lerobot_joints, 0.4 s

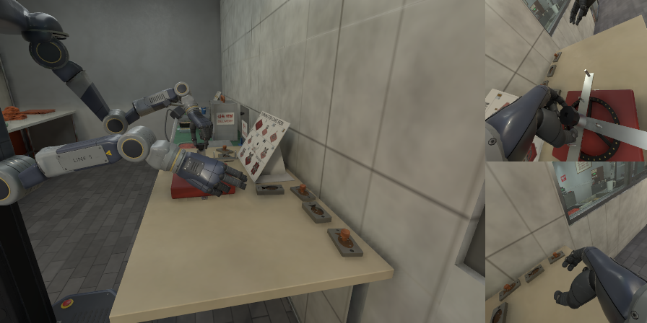R joints 3 15 5 87 3 -39 63, 639 -237 200, 65 49 -57, 60 -80 0, 51, tips 15 14 124, 24 79 125, 6 79 125, -10 41 66, -21 39 60. L joints 21 37 -16 73 41 -87 -52, 571 193 180, 0 -1 -100, -61 79 -1, 31, tips 15 -15 124, 15 -79 125, 7 -43 74, -10 -40 64, -22 -39 58. Torso joints 701. Base. Camera 554 -804 443, 18 93 -33, 98 -19 0
{"right_j1.pos": 3.1, "right_j2.pos": 15.2, "right_j3.pos": 5.1, "right_j4.pos": 86.7, "right_j5.pos": 2.6, "right_j6.pos": -39.1, "right_j7.pos": 62.8, "right_grip.pos": 53, "right_thumb_x.pos": 14.9, "right_thumb_y.pos": 13.8, "right_thumb_z.pos": 124.5, "right_index_x.pos": 23.8, "right_index_y.pos": 79.3, "right_index_z.pos": 125.4, "right_middle_x.pos": 6.2, "right_middle_y.pos": 79.5, "right_middle_z.pos": 125.4, "right_ring_x.pos": -9.8, "right_ring_y.pos": 40.5, "right_ring_z.pos": 66.2, "right_little_x.pos": -21.0, "right_little_y.pos": 39.4, "right_little_z.pos": 59.7, "left_j1.pos": 21.0, "left_j2.pos": 37.2, "left_j3.pos": -16.2, "left_j4.pos": 73.3, "left_j5.pos": 40.9, "left_j6.pos": -86.8, "left_j7.pos": -52.2, "left_grip.pos": 32, "left_thumb_x.pos": 14.9, "left_thumb_y.pos": -15.3, "left_thumb_z.pos": 124.0, "left_index_x.pos": 14.8, "left_index_y.pos": -78.6, "left_index_z.pos": 125.5, "left_middle_x.pos": 6.5, "left_middle_y.pos": -43.1, "left_middle_z.pos": 74.0, "left_ring_x.pos": -9.9, "left_ring_y.pos": -40.1, "left_ring_z.pos": 64.2, "left_little_x.pos": -21.6, "left_little_y.pos": -39.2, "left_little_z.pos": 57.5, "t1.pos": 701.0, "forward.pos": 0.0, "left.pos": 0.0, "turn_left.pos": 0.0}

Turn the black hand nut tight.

{"right_j1.pos": 3.1, "right_j2.pos": 15.3, "right_j3.pos": 5.2, "right_j4.pos": 86.6, "right_j5.pos": 2.6, "right_j6.pos": -39.1, "right_j7.pos": 62.9, "right_grip.pos": 53, "right_thumb_x.pos": 15.0, "right_thumb_y.pos": 13.4, "right_thumb_z.pos": 124.7, "right_index_x.pos": 23.8, "right_index_y.pos": 79.1, "right_index_z.pos": 125.4, "right_middle_x.pos": 6.2, "right_middle_y.pos": 79.1, "right_middle_z.pos": 125.5, "right_ring_x.pos": -9.8, "right_ring_y.pos": 40.5, "right_ring_z.pos": 66.3, "right_little_x.pos": -20.7, "right_little_y.pos": 39.5, "right_little_z.pos": 59.8, "left_j1.pos": 11.9, "left_j2.pos": 26.2, "left_j3.pos": -15.5, "left_j4.pos": 89.6, "left_j5.pos": 5.8, "left_j6.pos": -77.3, "left_j7.pos": 3.5, "left_grip.pos": 32, "left_thumb_x.pos": 14.8, "left_thumb_y.pos": -15.2, "left_thumb_z.pos": 124.0, "left_index_x.pos": 14.8, "left_index_y.pos": -78.1, "left_index_z.pos": 125.5, "left_middle_x.pos": 6.5, "left_middle_y.pos": -43.6, "left_middle_z.pos": 73.4, "left_ring_x.pos": -9.9, "left_ring_y.pos": -40.1, "left_ring_z.pos": 65.6, "left_little_x.pos": -21.6, "left_little_y.pos": -39.1, "left_little_z.pos": 59.1, "t1.pos": 701.0, "forward.pos": -0.1, "left.pos": 0.0, "turn_left.pos": 0.0}
